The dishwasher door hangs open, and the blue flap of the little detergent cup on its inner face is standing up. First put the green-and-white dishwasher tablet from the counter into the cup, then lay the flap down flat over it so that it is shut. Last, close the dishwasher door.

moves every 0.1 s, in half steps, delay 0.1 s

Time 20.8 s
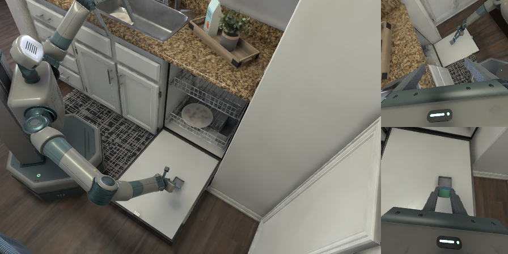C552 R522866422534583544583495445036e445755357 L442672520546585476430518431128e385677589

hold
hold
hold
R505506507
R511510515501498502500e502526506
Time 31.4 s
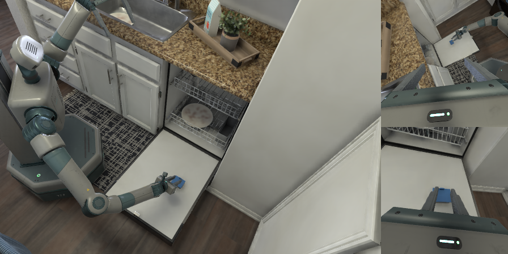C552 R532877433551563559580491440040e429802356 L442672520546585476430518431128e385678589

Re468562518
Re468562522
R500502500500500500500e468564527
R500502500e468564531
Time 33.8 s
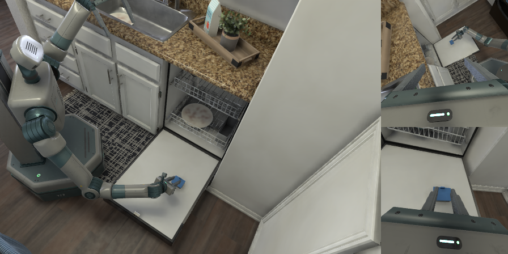C552 R530877432551563559580491441040e412842393 L442672520546585476430518431128e385678589

R419508424503496501500e429516446
R406508412503494501500e418514435
R395508403503494501500e408510428
R392508401503494501476e406504427
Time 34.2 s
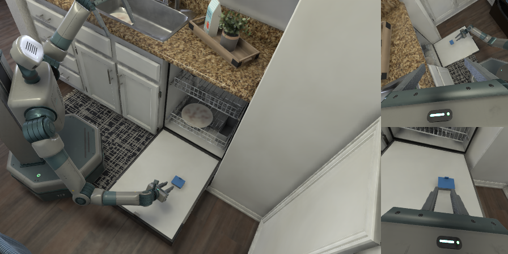C552 R518878420549562561581492442040e402844385 L442672520546585476430518431128e385678589

R389510399505494502500e407500431
R391510399505494502489e408494433
R391510399505492502500e410492436
R391510399503492501497e413488439
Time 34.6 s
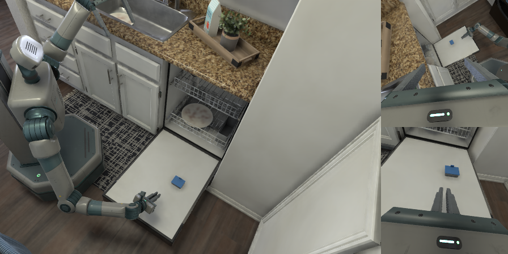C552 R498879402547561564583494445011e384844372 L441672520546585476430518431128e385678589

R391510399503492501500e413484444
R391510399503494501494e416480447
R391510399503494503500e420478451
R391510399503494503500e425476456
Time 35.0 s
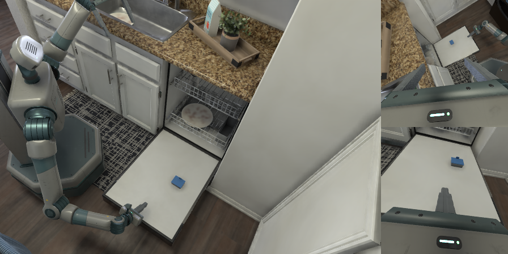C552 R483880388545560566585495448000e373842365 L441672520546585476430518431128e385678589

R394516404503494503500
R398524415503494501500
R406546438503494501500
R414568461
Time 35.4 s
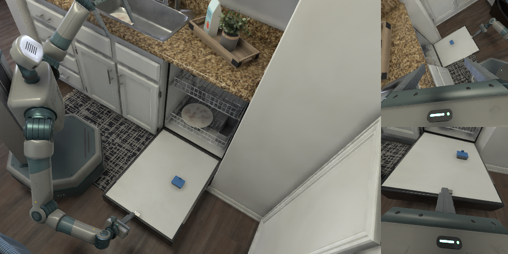C552 R467883373542559569587496450000e361839358 L441672520546585476430518431128e385678589

R423594487502496504500e463514520
R431614508
R438628522502496504500
R440634532
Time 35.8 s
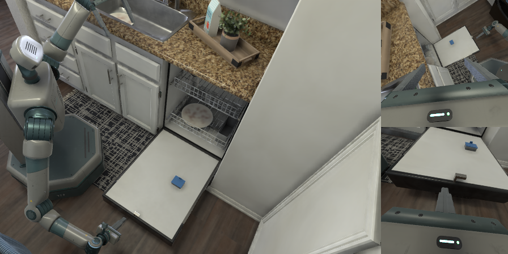C552 R455897370540559570588498452000e354840360 L441672520546585476430518431128e385678589

R443634533499496503500
R444632537e503528547
R454620539499498503500e511528545
R466604547499498503500
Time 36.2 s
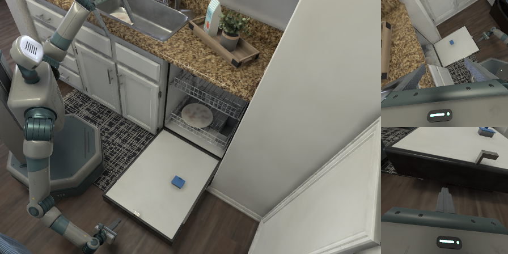C552 R445920376538559571589499453000e353845368 L441672520546585476430518431128e385678589

R490576557
R508550564
R522524567
R529506564
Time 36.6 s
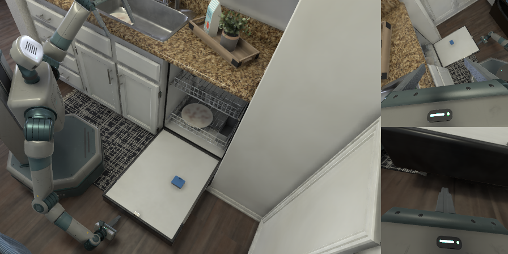C552 R444930386537559572589499454000e355849374 L441672520546585476430518431128e385678589

R527494554
R523488543
R516486526
R508486514
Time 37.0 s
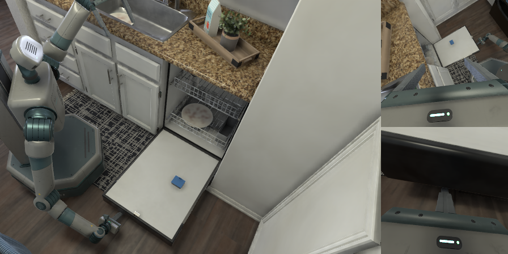C552 R448929393537559571589500454000e355850377 L441672520546585476430518431128e385678589

R502474506e490500502
R498456501e479496496
R498420496e466490486
R500380496e454482474
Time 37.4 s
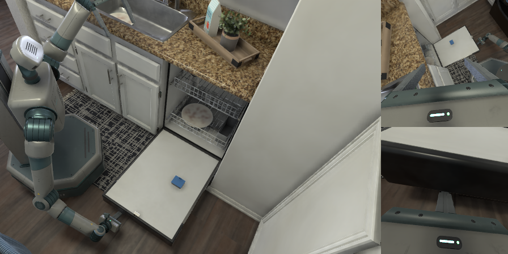C552 R447925393536560571589501454000e352850377 L442672520546586476429518432128e385678589

R503352497e449476467
R504344498498498496500e454474463
R507340501e462474462
R509340505e470474461
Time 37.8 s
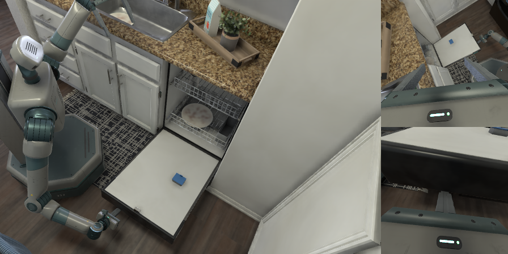C552 R447907393536560571589502454000e346847373 L442672520546585476430518431128e385678589

R510340509e481476460
R511344510e490476461
R512364512e498480466
R511390510499498494500e503482472
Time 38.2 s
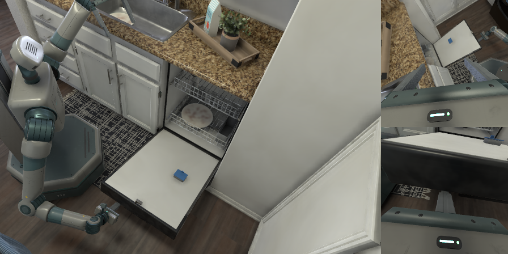C552 R448883394536561571589502454000e342843367 L442672520546585476430518431128e385678589

R509426507e506488482
R509452505500498496500
hold
hold
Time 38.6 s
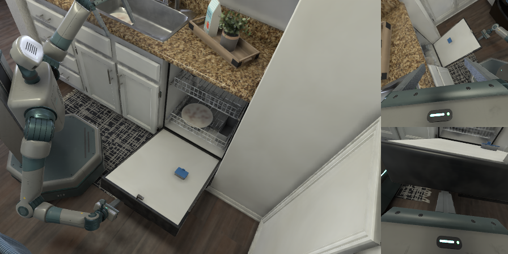C552 R448876395536561571589501455000e342841365 L442672520546585476430518431128e385678589

hold
hold
R509466505
R510446509
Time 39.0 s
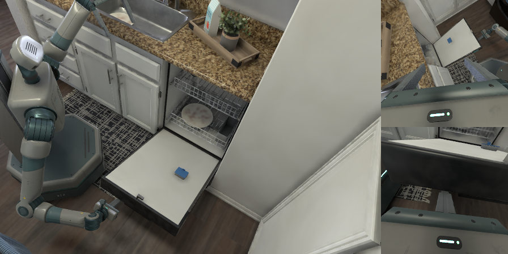C552 R448876395536561571589501455000e342841365 L442672520546585476430518431128e385678589

R513412516
R518384523e524486470
R522358532e537482465
R525346539501498497500e550480459
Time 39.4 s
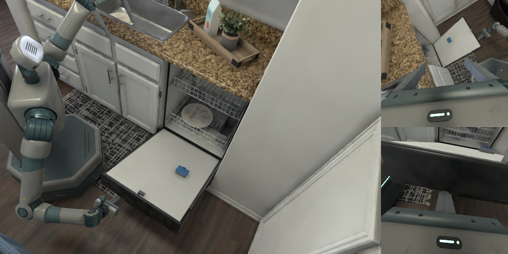C552 R450863397536561571589501455000e344839361 L442672520546585476430518431128e385678589

R530340544e564476455
R531340548e575472452
R534340553e588468451
R535342557e600464453
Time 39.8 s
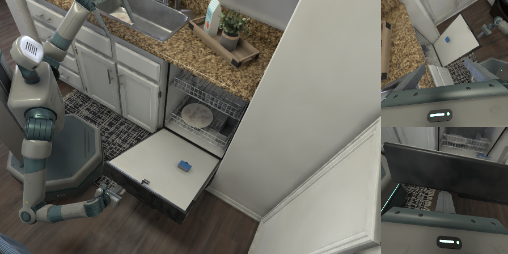C552 R453843403535561571589501455000e350837356 L442672520546585476430518431128e385678589

R539346560
R540348563
R543350569
R544354572501500497500
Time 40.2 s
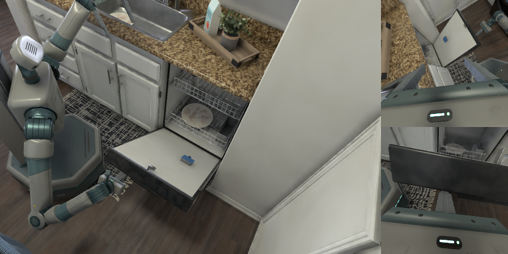C552 R458822412535561571590501456000e366831349 L442672520546585476430518431128e385678589

R547356578
R548358582
R552362585e643414484
R553366588e640406492
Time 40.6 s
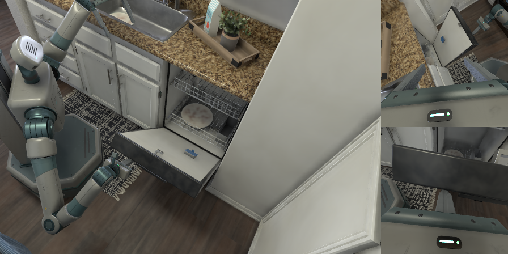C552 R464802423534563570590501456000e388819342 L442672520546585476430518431128e385678589

R553374588e628400495
R551382589e616398500
R550392587e609408516
R550398587
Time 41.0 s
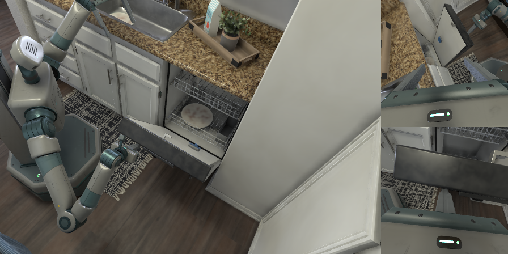C552 R472785436534563570590501456000e409802340 L442672520546585476430518431128e385678589

R551400589
R556400596
R560398605
R566398613
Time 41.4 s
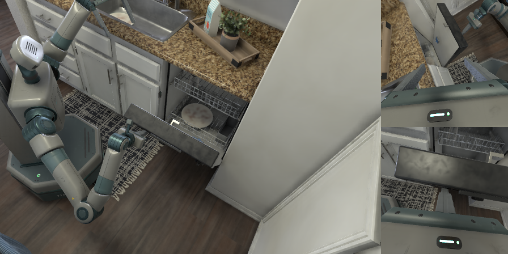C552 R480770451534563570590501456000e433789352 L442672520546585476430518431128e385678589

R568402619
R570406622
R571412624
R571418626
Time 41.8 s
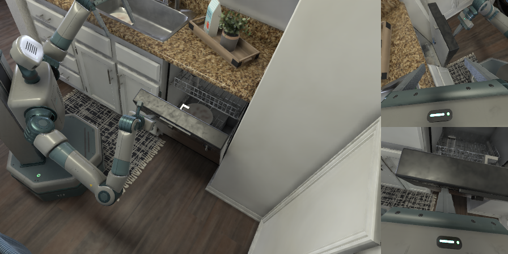C552 R489758466534562570590500456000e447783366 L442672520546585476430518431128e385678589

R572424628
R571432630
R570438629505502496500e552452626
R565448622
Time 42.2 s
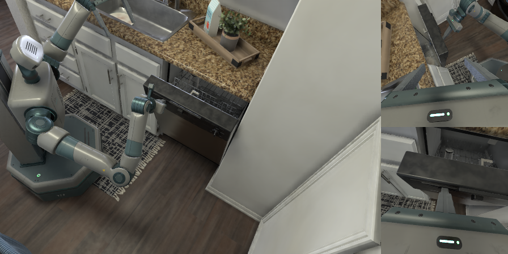C552 R500748485535562571590500456000e459774386 L442672520546585476430518431128e385677589

R561456611
R553464597
R544472583
R536478569
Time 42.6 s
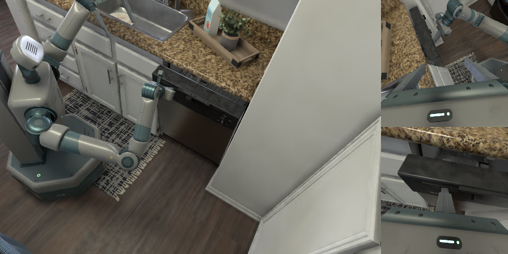C552 R509741503536561571589500455000e466765406 L442672520546585476430518431128e385678589

R532482558
R527486552
R523488544
R521492539
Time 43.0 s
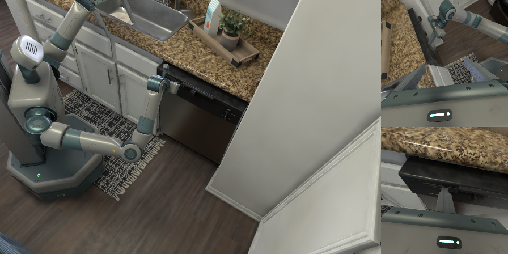C552 R513739510536560571589500455000e467763412 L442672520546585476430518431128e385678589

R518492536
R516492532
R516494532
R518494532
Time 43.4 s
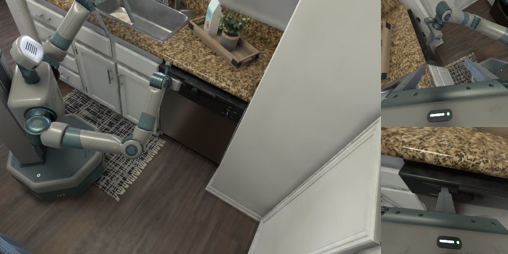C552 R515738513536561571589500455000e467760416 L442672520546585476429518432128e385678589

R518494532
R516494532
R516494532
hold
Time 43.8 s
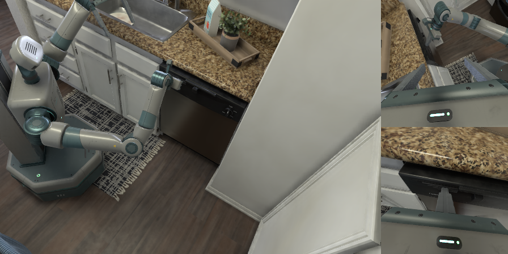C552 R516737515535562570589500455000e467759418 L441672520546585476430519432128e385678589

hold
L500502496
hold
R503502497
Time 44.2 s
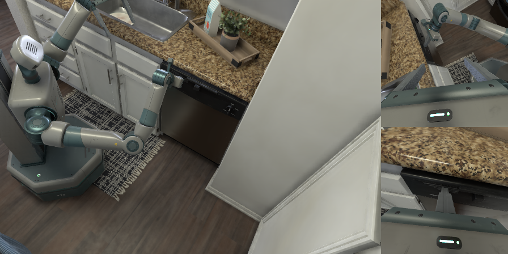C552 R518737519536560572589500455000e467759420 L442672521546585476430518431128e385678589

hold
hold
R496500495
R492500492500500500540
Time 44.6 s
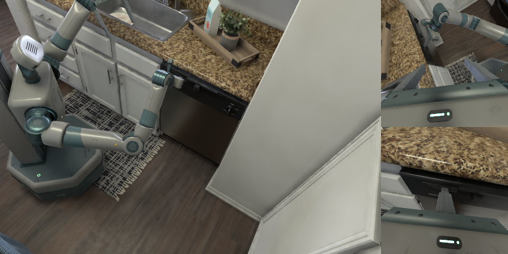C552 R518737518536560572589500455000e467759419 L442672520546585476429518432128e385678589

R485502480500500500540
R478504468500500500540
R470508450500500500540
R464512437500500500540
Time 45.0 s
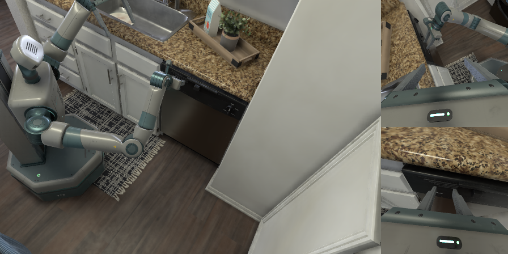C552 R515737513537559572589500455080e467761415 L442672520546585476429518431128e385678589

R458518427500500500540e489536435
R456522423500500500536
R456522428
R462520436
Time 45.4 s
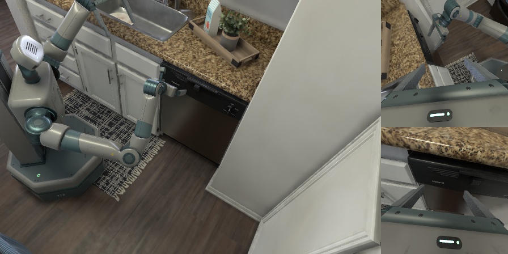C552 R509740501537559572589500454128e465766404 L442672520546585476430518431128e385678589

R471516452
R479512467
R488508481
R494504492
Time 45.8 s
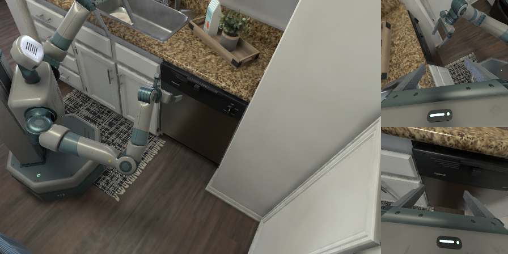C552 R505742495537559572589500454128e464769398 L442672520546585476430518431128e385678589

hold
hold
hold
hold
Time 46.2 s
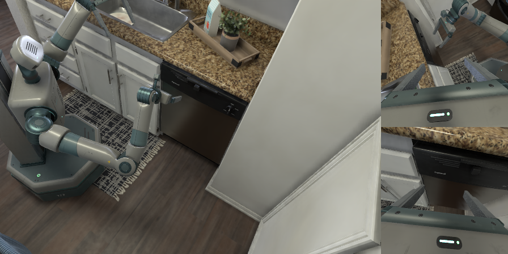C552 R504742494537559572589500455128e463769398 L442672520546585476430518431128e385678589

R499502503
hold
hold
hold
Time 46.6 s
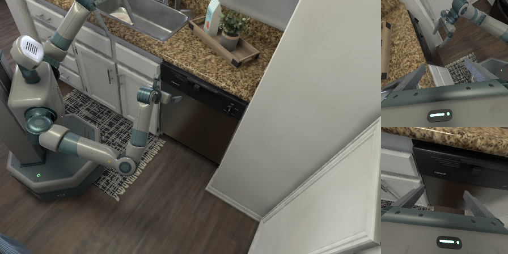C552 R504742494537559572589500455128e463769398 L442672520546585476430518431128e385678589

hold
hold
hold
hold
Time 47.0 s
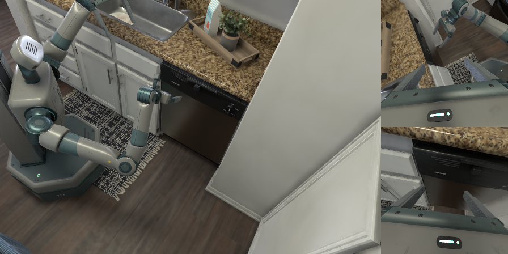C552 R504742494537559572589500455128e463769398 L442672520546585476430518431128e385678589

done
